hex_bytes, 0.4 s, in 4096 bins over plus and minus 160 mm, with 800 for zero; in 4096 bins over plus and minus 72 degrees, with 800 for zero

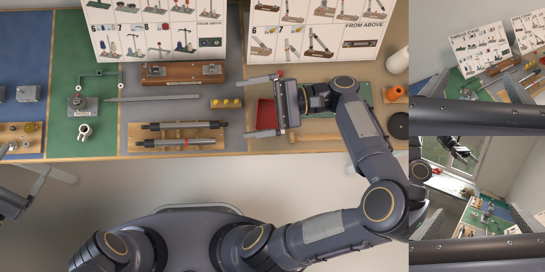R 86 846 268, -99 7 -13, -15 -44 89, 110. L -397 824 146, 38 23 89, 87 24 -43, 89. Base. Camera 1989, -1 97 24, 100 1 0

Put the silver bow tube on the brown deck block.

80080080080080080000063D8159DC71468AAB88BB800800800
